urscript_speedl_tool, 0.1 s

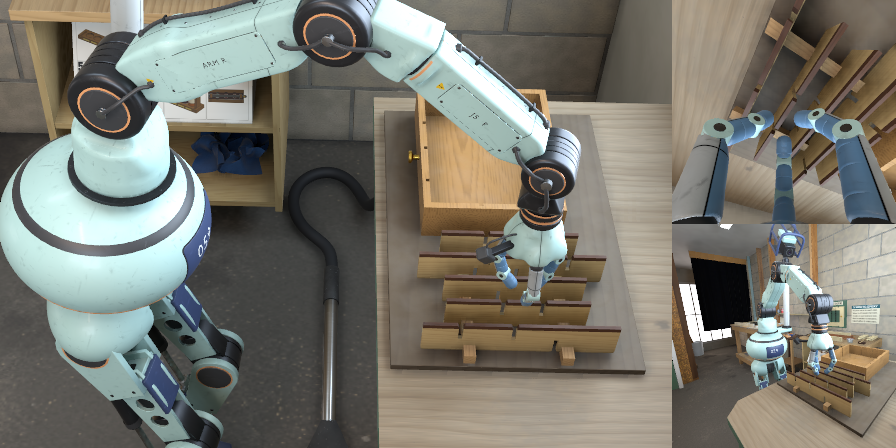R 309 1276 1099, 0 100 -1, 2 1 100, 27, tips 0 -22 147, 18 11 146, -19 11 146. Base. Camera 2189, 1 72 69, 100 -2 0

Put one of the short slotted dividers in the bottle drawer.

speedl(in_tool([0.016, 0.020, 0.112, 0.00, 0.00, 0.00]), a=5)
rq_move(214)
set_thumb([0.000, 0.045, -0.015])
set_index([-0.047, -0.029, -0.027])
set_middle([0.047, -0.029, -0.027])
set_base([0.000, 0.000, 0.00])
